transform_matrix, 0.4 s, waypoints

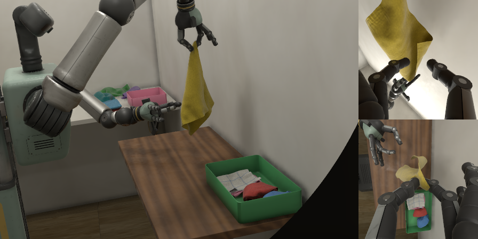R 602 45 453, 17 33 -93, 98 0 18, 0, tips 0 -6 146, 23 78 145, 0 8 148, -23 78 145. L 548 162 216, 72 -66 21, 67 74 0, 29, tips 0 24 145, 23 -102 129, 0 -22 147, -23 -102 129. Base. Camera 53 -1603 686, 27 92 -27, 95 -30 -9
right matrix: -0.063 0.983 0.172 0.602 0.942 0.001 0.335 0.045 0.329 0.183 -0.926 0.453; gripper: 0.000; thumb: 0.000 -0.006 0.146; index: 0.023 0.078 0.145; middle: 0.000 0.008 0.148; ring: -0.023 0.078 0.145
left matrix: 0.156 0.673 0.723 0.548 -0.141 0.739 -0.659 0.162 -0.978 0.001 0.210 0.216; gripper: 0.029; thumb: 0.000 0.024 0.145; index: 0.023 -0.102 0.129; middle: 0.000 -0.022 0.147; ring: -0.023 -0.102 0.129
base: 0.000 0.000 0.000

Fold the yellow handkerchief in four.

right matrix: 0.023 0.996 0.083 0.603 0.900 -0.057 0.432 0.045 0.435 0.064 -0.898 0.451; thumb: 0.000 0.004 0.140; middle: 0.000 -0.008 0.140
left matrix: 0.157 0.677 0.719 0.548 -0.141 0.736 -0.662 0.162 -0.977 0.003 0.211 0.216; thumb: 0.000 0.025 0.145; index: 0.023 -0.103 0.129; middle: 0.000 -0.023 0.147; ring: -0.023 -0.102 0.130
base: 0.000 0.001 0.000
